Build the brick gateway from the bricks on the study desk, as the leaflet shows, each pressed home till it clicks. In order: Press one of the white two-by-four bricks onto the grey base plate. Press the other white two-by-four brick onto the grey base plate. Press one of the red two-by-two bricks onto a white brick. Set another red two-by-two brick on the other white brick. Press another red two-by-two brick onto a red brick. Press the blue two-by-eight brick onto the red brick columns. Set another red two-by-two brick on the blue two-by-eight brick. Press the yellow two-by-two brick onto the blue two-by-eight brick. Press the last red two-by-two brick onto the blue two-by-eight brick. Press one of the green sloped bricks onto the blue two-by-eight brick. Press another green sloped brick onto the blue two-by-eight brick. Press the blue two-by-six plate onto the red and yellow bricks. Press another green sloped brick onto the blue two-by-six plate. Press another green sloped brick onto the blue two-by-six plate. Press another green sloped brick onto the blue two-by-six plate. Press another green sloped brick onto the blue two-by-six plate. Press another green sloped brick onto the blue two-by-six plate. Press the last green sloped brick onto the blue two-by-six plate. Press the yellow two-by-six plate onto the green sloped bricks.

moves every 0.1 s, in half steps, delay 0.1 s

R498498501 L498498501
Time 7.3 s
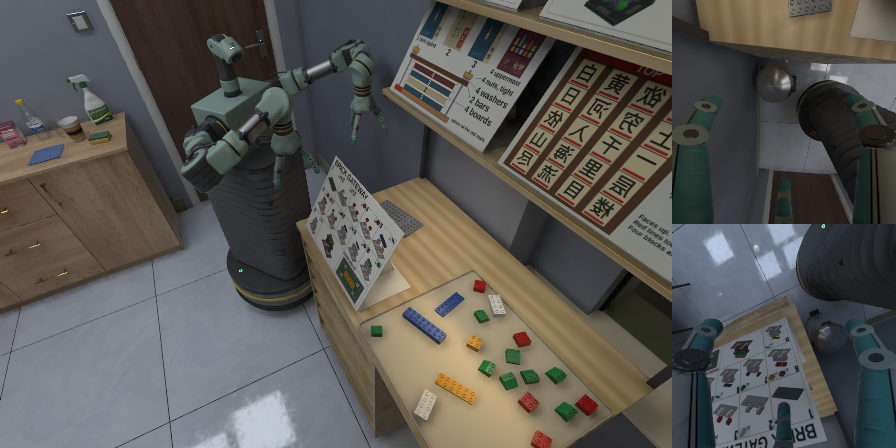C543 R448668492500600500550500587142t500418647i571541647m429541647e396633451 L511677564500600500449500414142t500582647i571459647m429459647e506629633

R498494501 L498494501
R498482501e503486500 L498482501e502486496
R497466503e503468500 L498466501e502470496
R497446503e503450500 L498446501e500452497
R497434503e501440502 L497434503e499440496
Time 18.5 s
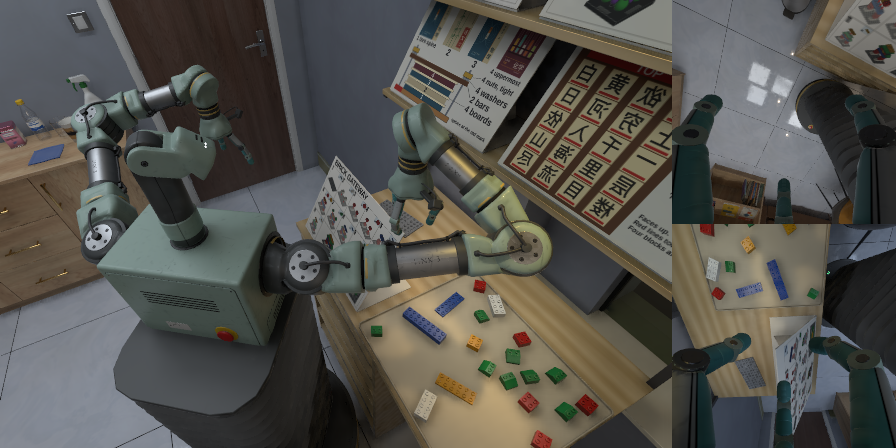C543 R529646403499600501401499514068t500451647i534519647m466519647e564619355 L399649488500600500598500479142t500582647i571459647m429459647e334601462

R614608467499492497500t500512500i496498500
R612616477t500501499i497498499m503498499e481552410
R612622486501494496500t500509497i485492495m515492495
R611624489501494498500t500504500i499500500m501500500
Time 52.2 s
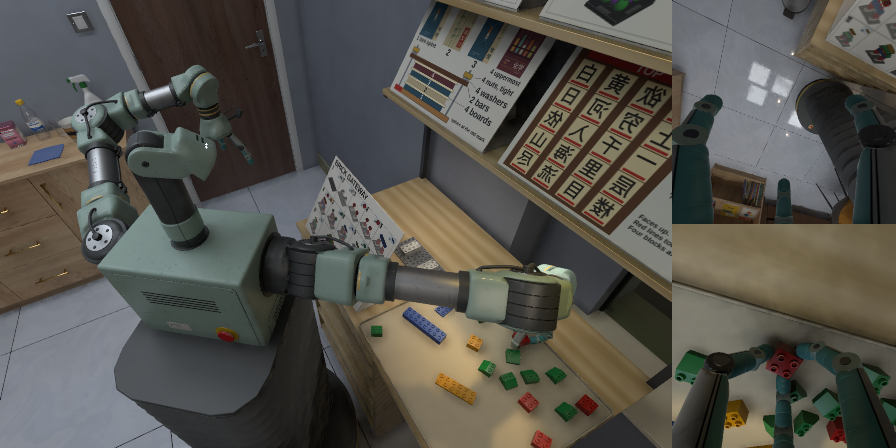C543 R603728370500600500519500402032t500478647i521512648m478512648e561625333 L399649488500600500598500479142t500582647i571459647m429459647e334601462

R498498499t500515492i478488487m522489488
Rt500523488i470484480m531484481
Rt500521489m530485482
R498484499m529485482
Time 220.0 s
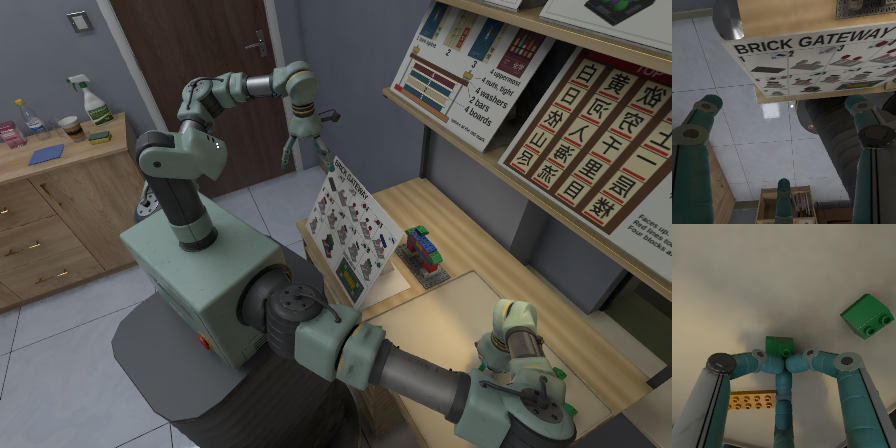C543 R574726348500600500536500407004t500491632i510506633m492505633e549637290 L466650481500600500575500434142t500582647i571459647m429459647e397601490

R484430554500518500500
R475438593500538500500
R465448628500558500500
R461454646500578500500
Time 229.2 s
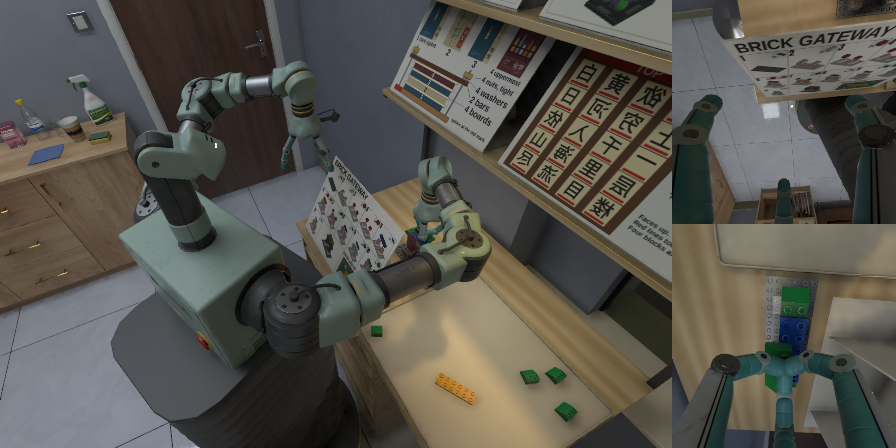C543 R550701443500600500400500502000t500495631i506504631m494504631e549641372 L466650481500600500575500434142t500582647i571459647m429459647e397601490

R519480452500492500500i509506502
R533496421500484500500t500494501m493504502
R546514391500476500500
R555526373500468500500
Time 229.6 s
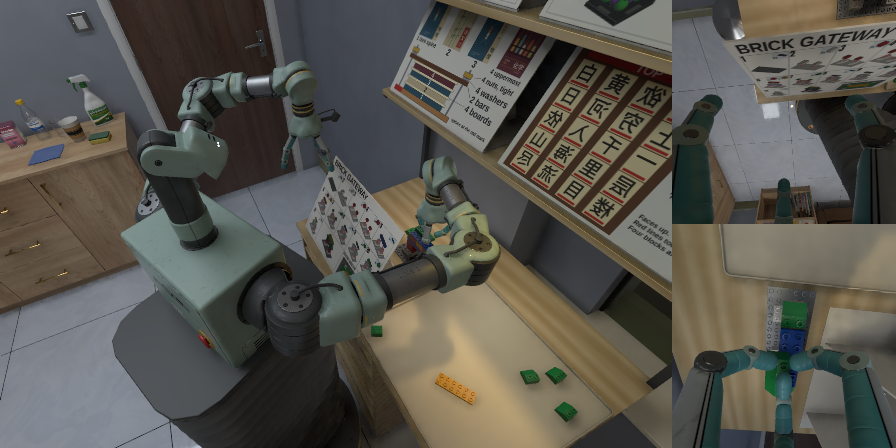C543 R553699437500600500400500498018t500482633i514508632m486508632e552639366 L466650481500600500575500434142t500582647i571459647m429459647e397601490

R562530363500460500500
R563530359500456500500
R562530357500450500500
R562530357500448500500
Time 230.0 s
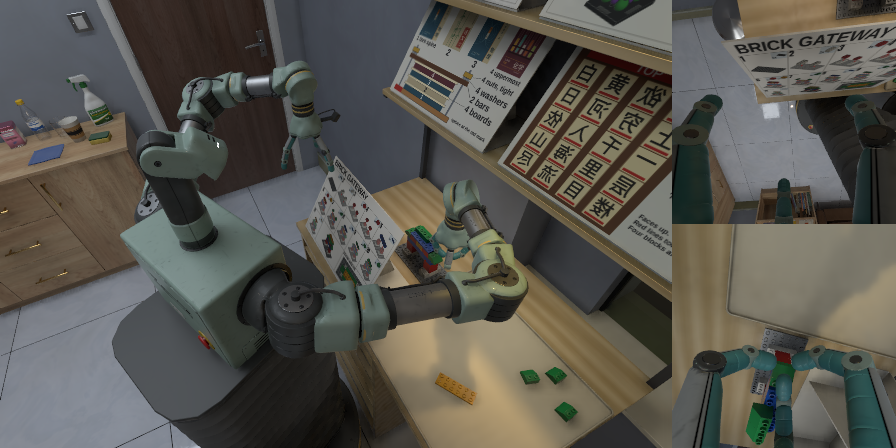C543 R563703416500600500402500478019t500482632i515509632m484509632e558640345 L466649481500600500575500434142t500582647i571459647m429459647e397601490

R562530357500446500500
R562530357500444500500
R562532357500444500500
R564532357498446499500
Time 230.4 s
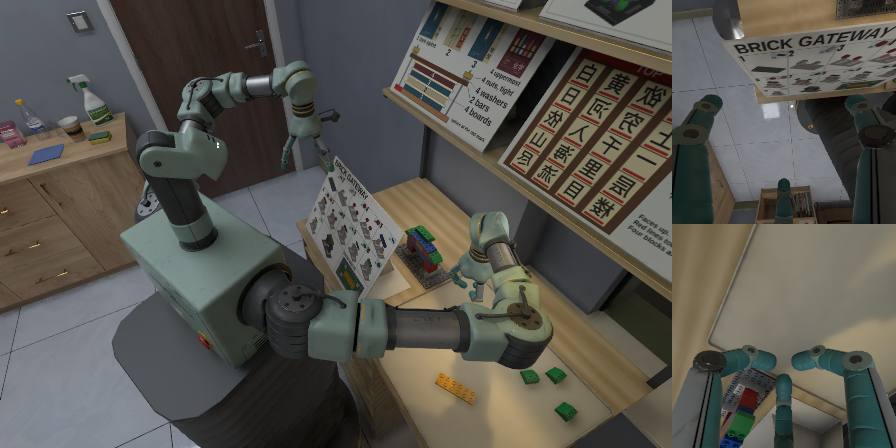C543 R573709393500600501413500450020t500482632i515509632m484509632e559640324 L466649481500600500575500434142t500582647i571459647m429459647e397601490

R564530357498448499500
R564530357498450499500
R560528360500452500500
R559528364500458500500
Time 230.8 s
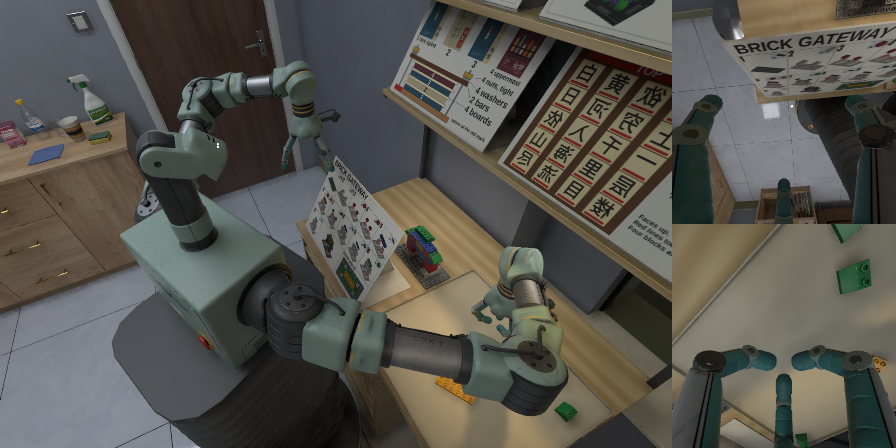C543 R584714370500600500432500427020t500482632i515509632m484509632e556639307 L466649481500600500575500434142t500582647i571459647m429459647e397601490

R553526375500464500500
R546524391500472500500
R534524417501482498500
R521528446501490498500
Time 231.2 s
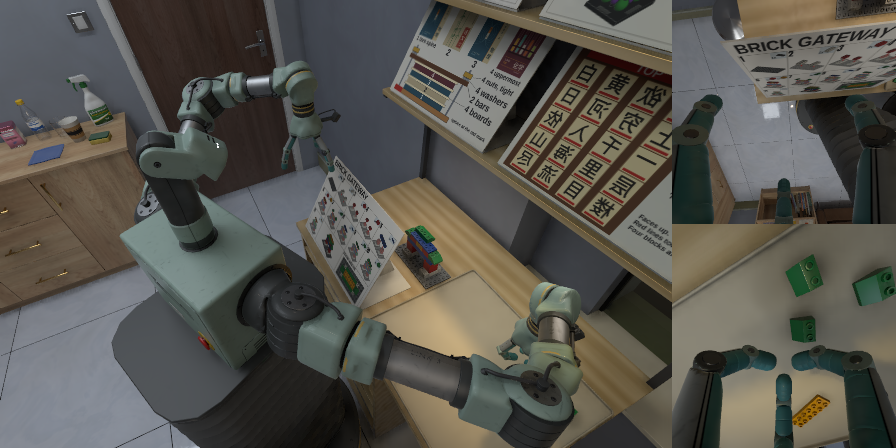C543 R594719350499600500449500414020t500482632i515509632m484509632e552639297 L466649480500600500575500434142t500582647i571459647m429459647e397601490

R511526472
R502518488
hold
hold
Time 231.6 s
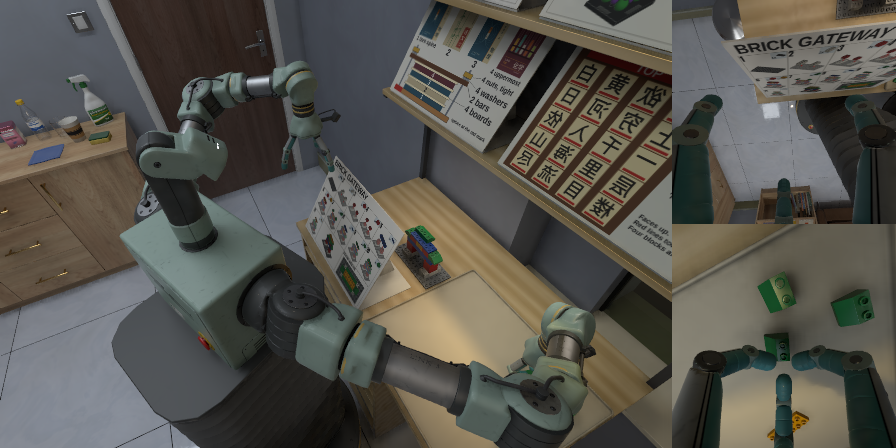C543 R597724343500600501453500412020t500482632i515509632m484509632e551640295 L466649481500600500575500434142t500582647i571459647m429459647e397601490

hold
R498496499
R498498499
R498508499
R497516501500498500500
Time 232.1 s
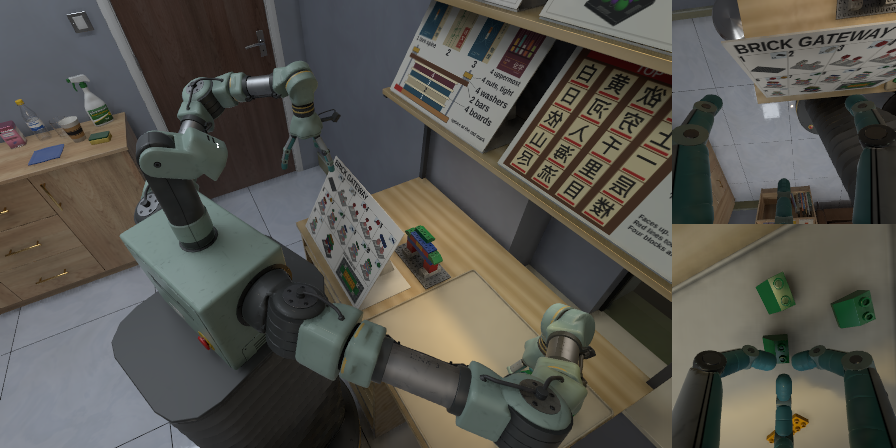C543 R597725342500600500453500412020t500482632i515509632m484509632e551640295 L466649481500600500575500434142t500582647i571459647m429459647e397601490

R497516501
hold
hold
hold
